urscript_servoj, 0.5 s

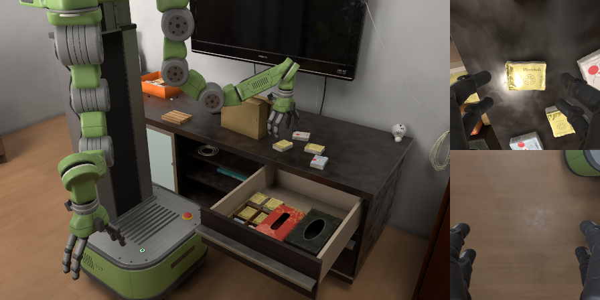R joints 42 -13 24 104 112 157 -20, 318 -415 545, 0 0 -100, 0 100 0, 126, tips 18 -74 147, 18 74 147, -18 74 147, -18 -74 147. L joints 43 -6 44 77 115 154 -32, 376 473 581, 0 -1 -100, 24 97 -1, 81, tips 18 49 147, 18 -48 147, -18 -49 147, -18 49 147. Torso joints 430. Base. Camera 1052 -840 1271, -52 71 -47, 80 59 0
servoj([0.7409, -0.2218, 0.4261, 1.8212, 1.9579, 2.7397, -0.3540]) # right
rq_move(0) # right
set_thumb([0.018, -0.074, 0.147]) # right
set_index([0.018, 0.074, 0.147]) # right
set_middle([-0.018, 0.074, 0.147]) # right
set_ring([-0.018, -0.074, 0.147]) # right
servoj([0.7524, -0.1121, 0.7678, 1.3483, 2.0068, 2.6873, -0.5628]) # left
rq_move(91) # left
set_thumb([0.018, 0.049, 0.147]) # left
set_index([0.018, -0.048, 0.147]) # left
set_middle([-0.018, -0.049, 0.147]) # left
set_ring([-0.018, 0.049, 0.147]) # left
set_torso([0.430])
set_base([0.000, 0.000, 0.0000])

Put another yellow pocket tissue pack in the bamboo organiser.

servoj([0.7488, -0.0749, 0.6568, 1.3950, 2.0807, 2.5975, -0.4620]) # left
rq_move(90) # left
set_index([0.018, -0.049, 0.147]) # left
